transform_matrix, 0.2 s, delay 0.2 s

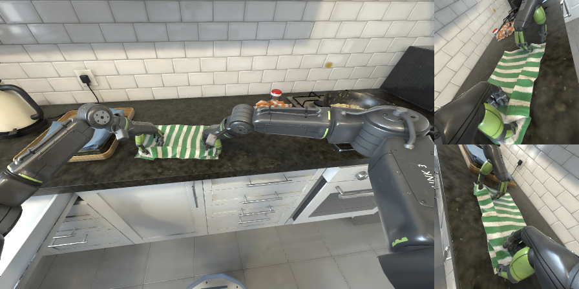R 538 -24 936, 5 3 -100, 77 64 5, 36, tips 15 21 125, 21 72 126, 4 72 125, -12 72 122, -27 75 109. L 574 207 936, 3 -2 -100, -67 74 -4, 45, tips 15 -17 124, 21 -77 125, 4 -77 125, -13 -77 121, -27 -79 109. Base. Head -5 42. Camera 107 -6 1357, 74 -7 -67, -9 -100 0
right matrix: -0.641 0.766 0.045 0.538 0.768 0.640 0.030 -0.024 -0.006 0.054 -0.999 0.936; gripper: 0.036; thumb: 0.015 0.021 0.125; index: 0.021 0.072 0.126; middle: 0.004 0.072 0.125; ring: -0.012 0.072 0.122; little: -0.027 0.075 0.109
left matrix: -0.741 -0.671 0.034 0.574 -0.672 0.741 -0.023 0.207 -0.009 -0.040 -0.999 0.936; gripper: 0.045; thumb: 0.015 -0.017 0.124; index: 0.021 -0.077 0.125; middle: 0.004 -0.077 0.125; ring: -0.013 -0.077 0.121; little: -0.027 -0.079 0.109
base: 0.000 0.000 0.000
head: -0.088 0.734

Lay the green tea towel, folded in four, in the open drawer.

right matrix: -0.640 0.767 0.046 0.535 0.768 0.640 0.031 -0.026 -0.006 0.055 -0.998 0.936; gripper: 0.035; thumb: 0.015 0.022 0.125; index: 0.021 0.072 0.125; middle: 0.004 0.073 0.125; little: -0.028 0.074 0.109
left matrix: -0.741 -0.671 0.033 0.570 -0.672 0.741 -0.023 0.211 -0.009 -0.039 -0.999 0.935; little: -0.027 -0.080 0.109
head: -0.091 0.735
